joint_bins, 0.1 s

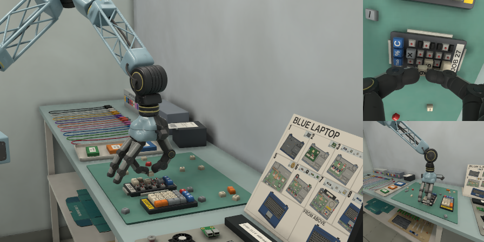R joints -11 47 -61 118 55 52 106, 521 -329 56, -1 1 -100, -99 14 1, 8, tips 0 -18 158, 30 112 167, 0 13 161, -30 111 167. Torso joints 438. Camera -206 -1581 561, 54 81 -24, 83 -56 -1

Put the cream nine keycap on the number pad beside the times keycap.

130 129 129 127 129 129 129 0 128 128 128 128 128 128 128 128 128 128 128 128 128
